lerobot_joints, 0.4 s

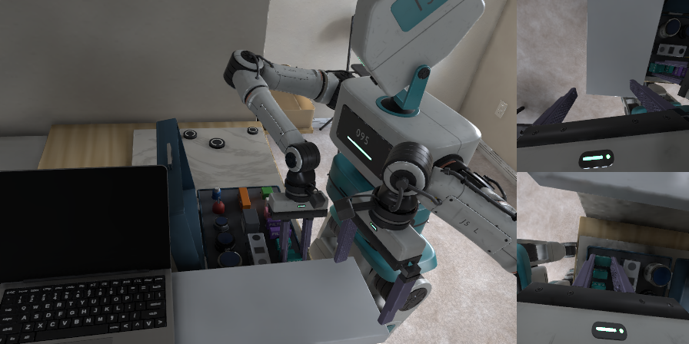R joints 106 8 -102 110 -84 62 24, 338 89 965, 5 24 -97, 97 -22 0, 37. L joints 128 68 -96 113 116 -111 50, 350 320 1147, 0 0 -100, 0 -100 0, 128. Torso joints 383. Base. Camera 770 664 1749, -38 -70 -61, -91 40 10
{"right_j1.pos": 105.8, "right_j2.pos": 7.9, "right_j3.pos": -102.4, "right_j4.pos": 110.0, "right_j5.pos": -84.3, "right_j6.pos": 62.0, "right_j7.pos": 24.0, "right_grip.pos": 29, "left_j1.pos": 128.5, "left_j2.pos": 67.7, "left_j3.pos": -95.8, "left_j4.pos": 113.5, "left_j5.pos": 116.2, "left_j6.pos": -111.0, "left_j7.pos": 50.0, "left_grip.pos": 100, "t1.pos": 382.5, "forward.pos": 0.0, "left.pos": 0.0, "turn_left.pos": 0.0}

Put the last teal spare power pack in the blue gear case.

{"right_j1.pos": 104.9, "right_j2.pos": 7.6, "right_j3.pos": -103.6, "right_j4.pos": 110.0, "right_j5.pos": -85.8, "right_j6.pos": 61.0, "right_j7.pos": 24.5, "right_grip.pos": 21, "left_j1.pos": 128.5, "left_j2.pos": 67.7, "left_j3.pos": -95.8, "left_j4.pos": 113.5, "left_j5.pos": 116.2, "left_j6.pos": -111.0, "left_j7.pos": 50.0, "left_grip.pos": 100, "t1.pos": 382.6, "forward.pos": 0.0, "left.pos": 0.1, "turn_left.pos": 0.0}
